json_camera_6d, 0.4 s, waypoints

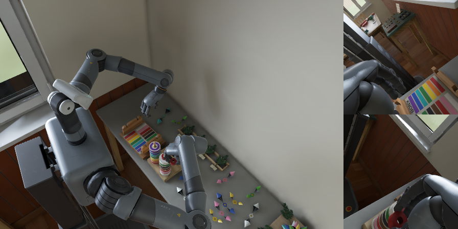R 8 222 1407, 1 62 78, -89 -36 29, 25, tips 16 25 123, 25 66 125, 6 67 124, -14 60 121. L -116 -28 1608, 1 62 78, 78 -49 38, 44, tips 16 -17 123, 26 -77 124, 6 -77 125, -15 -77 121. Camera 1479, -1 -62 -78
{"right": {"position": [0.008, 0.222, 1.407], "rotation": [-0.464, 0.697, -0.547, -0.886, -0.358, 0.294], "gripper": 0.025, "thumb": [0.016, 0.025, 0.123], "index": [0.025, 0.066, 0.125], "middle": [0.006, 0.067, 0.124], "ring": [-0.014, 0.060, 0.121]}, "left": {"position": [-0.116, -0.028, 1.608], "rotation": [-0.623, -0.609, 0.491, 0.782, -0.491, 0.384], "gripper": 0.044, "thumb": [0.016, -0.017, 0.123], "index": [0.026, -0.077, 0.124], "middle": [0.006, -0.077, 0.125], "ring": [-0.015, -0.077, 0.121]}}

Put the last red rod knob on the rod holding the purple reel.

{"right": {"position": [-0.007, 0.133, 1.416], "rotation": [-0.413, 0.716, -0.563, -0.911, -0.320, 0.261], "gripper": 0.010, "thumb": [0.019, 0.039, 0.120], "index": [0.024, 0.057, 0.123], "middle": [0.006, 0.062, 0.123], "ring": [-0.013, 0.060, 0.121]}, "left": {"position": [-0.116, -0.028, 1.607], "rotation": [-0.623, -0.609, 0.491, 0.782, -0.491, 0.384], "gripper": 0.044, "thumb": [0.017, -0.016, 0.123], "index": [0.026, -0.077, 0.124], "middle": [0.006, -0.077, 0.125], "ring": [-0.015, -0.076, 0.121]}}
